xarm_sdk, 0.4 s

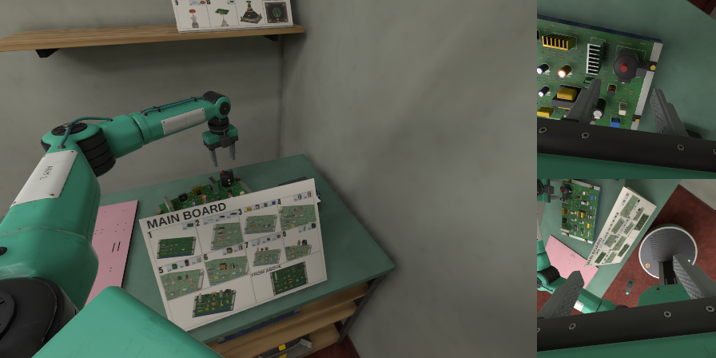R 460 76 1499, 8 18 -98, -4 -98 -19, 110. L 683 505 935, 0 1 -100, 89 -45 0, 61. Base. Camera 131 41 1439, 68 35 -65, 45 -89 0
right.set_servo_cartesian([459.6, 75.6, 1498.6, -169.2, -4.0, -2.9])
right.set_gripper_position(850)
left.set_servo_cartesian([682.6, 505.2, 934.9, -180.0, -0.4, 63.3])
left.set_gripper_position(472)
base.move(0.0, 0.0, 0.0)

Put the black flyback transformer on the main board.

right.set_servo_cartesian([459.4, 75.8, 1498.7, -169.2, -4.1, -2.9])
left.set_servo_cartesian([636.0, 478.2, 1026.7, -179.4, -0.3, 63.3])
left.set_gripper_position(849)
